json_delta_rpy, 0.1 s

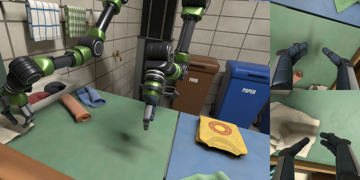R 702 -312 860, 0 -2 -100, -32 95 -1, 28, tips 0 -24 145, 12 22 146, -12 22 147. L 576 172 949, 2 0 -100, 99 13 2, 39, tips 0 29 145, 12 -28 147, -12 -28 147. Base. Camera 1011 264 1273, -86 -29 -43, -36 93 8

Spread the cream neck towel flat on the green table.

{"right": {"position": {"x": 0.9, "y": 0.3, "z": -6.3}, "rotation": {"roll": 0.4, "pitch": 0.4, "yaw": -0.5}}, "left": {"position": {"x": 1.6, "y": 8.9, "z": -0.6}, "rotation": {"roll": 0.0, "pitch": 0.4, "yaw": 0.8}}}
